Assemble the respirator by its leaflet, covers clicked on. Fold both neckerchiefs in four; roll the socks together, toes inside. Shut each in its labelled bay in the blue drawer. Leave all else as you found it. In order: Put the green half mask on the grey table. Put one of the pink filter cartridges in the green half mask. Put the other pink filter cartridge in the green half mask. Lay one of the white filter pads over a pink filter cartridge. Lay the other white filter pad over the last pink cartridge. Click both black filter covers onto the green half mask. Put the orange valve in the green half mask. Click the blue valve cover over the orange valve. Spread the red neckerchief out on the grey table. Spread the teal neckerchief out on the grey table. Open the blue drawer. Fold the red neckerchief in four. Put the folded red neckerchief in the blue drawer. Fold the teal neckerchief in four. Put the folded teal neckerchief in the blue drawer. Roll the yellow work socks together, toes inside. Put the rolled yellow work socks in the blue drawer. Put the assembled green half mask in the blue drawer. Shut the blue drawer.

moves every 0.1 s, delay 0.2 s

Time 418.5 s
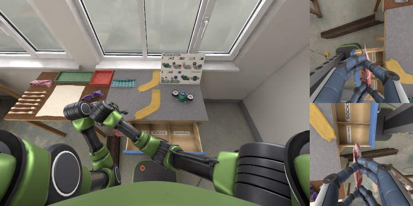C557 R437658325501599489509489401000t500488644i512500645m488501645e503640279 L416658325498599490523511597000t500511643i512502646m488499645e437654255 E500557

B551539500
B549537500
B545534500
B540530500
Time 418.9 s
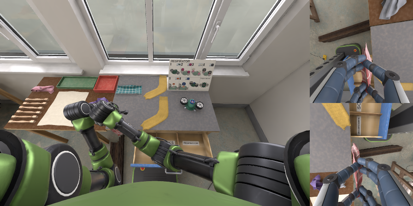C557 R439660323501599489509489401000t500488644i512500645m488501645e506642277 L417660324498599489523511597000t500511643i512502646m488499645e439657253 E500557

B533525500
B526520500
B517513500
B508506500
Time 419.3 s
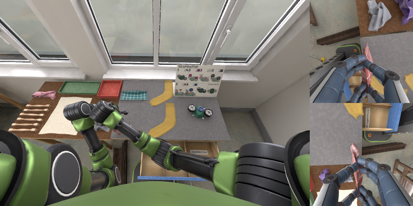C557 R439659323501599489508489401000t500488644i512500645m488501645e506642275 L417659324498599489524511596000t500511643i512502646m488499645e440656251 E500557

hold
R503498497
hold
hold
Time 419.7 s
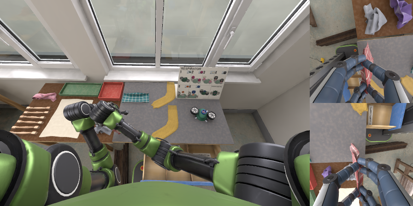C557 R443659315501599489508489401000t500488644i512500645m488501645e511642266 L422659315498599490524511597000t500511643i512502646m488499645e445656242 E500557

hold
hold
hold
hold
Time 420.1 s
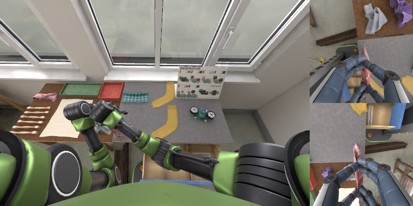C557 R443659318501599489508489401000t500488644i512500645m488501645e511641269 L422659319498599489524511596000t500511643i512502646m488499645e445655245 E500557

hold
hold
hold
hold
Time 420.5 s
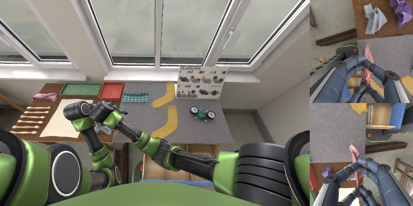C557 R444658317501599489508489401000t500488644i512500645m488501645e512641269 L422658318498599490524511597000t500511643i512502646m488499645e445655245 E500557

hold
hold
hold
hold
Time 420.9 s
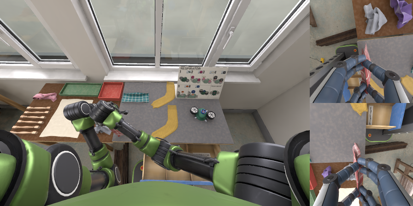C557 R444658317501599489508489401000t500488644i512500645m488501645e512641269 L422659318498599490524511596000t500511643i512502646m488499645e445655245 E500557

hold
hold
hold
hold
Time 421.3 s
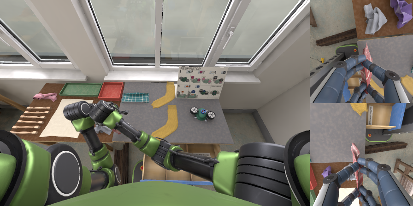C557 R444658317501599489508489401000t500488644i512500645m488501645e512641269 L422659318498599490524511596000t500511643i512502646m488499645e445655245 E500557

hold
hold
hold
hold
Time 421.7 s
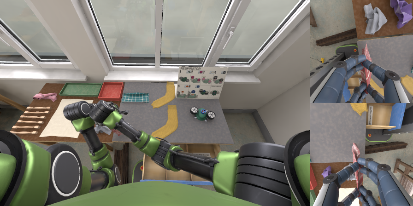C557 R444658317501599489508489401000t500488644i512500645m488501645e512641269 L422659318498599490524511596000t500511643i512502646m488499645e445655245 E500557

hold
hold
hold
hold
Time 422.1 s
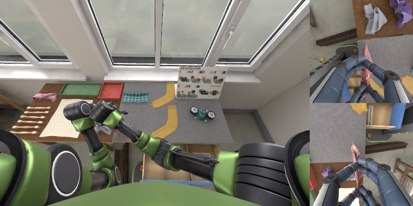C557 R444658317501599489508489401000t500488644i512500645m488501645e512641269 L422659318498599490524511596000t500511643i512502646m488499645e445655245 E500557

hold
hold
hold
hold
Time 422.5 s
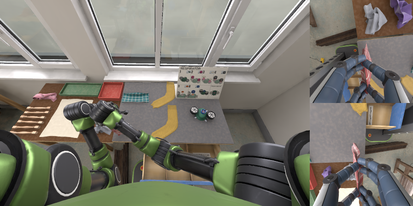C557 R444658317501599489508489401000t500488644i512500645m488501645e512641269 L422659318498599490524511596000t500511643i512502646m488499645e445655245 E500557

R502502494 L502502495
R503505490 L502504490
R504508484 L503507484
R504511482 L504510481
